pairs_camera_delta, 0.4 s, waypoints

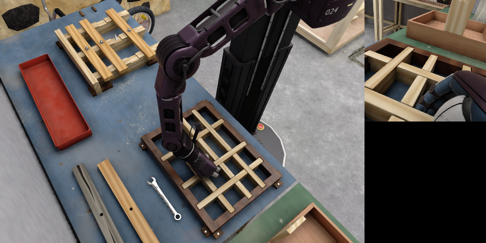R 107 153 912, 38 25 89, 58 68 -44, 15, tips 13 24 105, 20 51 106, 5 52 105, -9 36 47, -18 35 43. Base. Camera 875, 1 -55 -84

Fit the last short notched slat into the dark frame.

position x=+0 y=-8 z=-13 rotation rx=-0.7 ry=-0.5 rz=-0.2 grip=+21 thumb thumb_x=+0 thumb_y=-9 thumb_z=+0 index index_x=+0 index_y=+13 index_z=+0 middle middle_x=+0 middle_y=+11 middle_z=+0 ring ring_x=+0 ring_y=-1 ring_z=+4 little little_x=+0 little_y=-1 little_z=+3 | base forward=+0 left=+0 turn_left=+0.0
